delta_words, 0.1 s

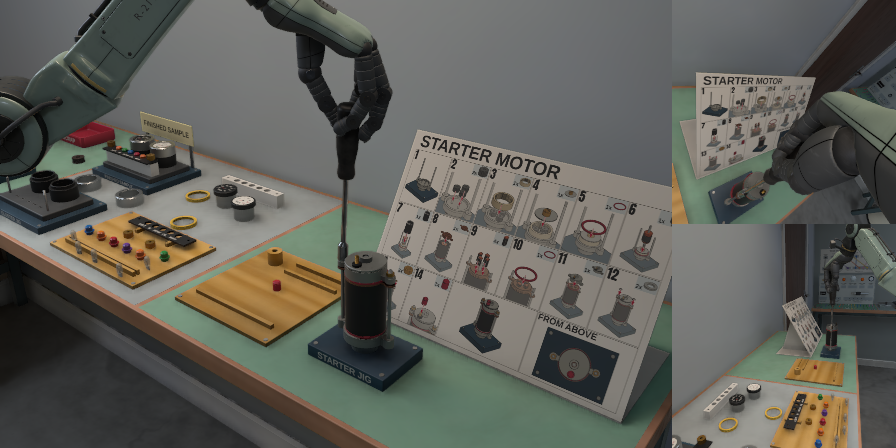R -2 248 838, 0 100 1, 100 0 -6, 5, tips 24 58 145, 27 71 151, 1 92 155, -16 64 142. Base. Camera 580, 0 42 91, 100 1 0

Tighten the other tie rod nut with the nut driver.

R right 5 down 2 away 3 tipnear 1 cw 18 close 5t500508494i500495499m499493499r502495500 B500500500
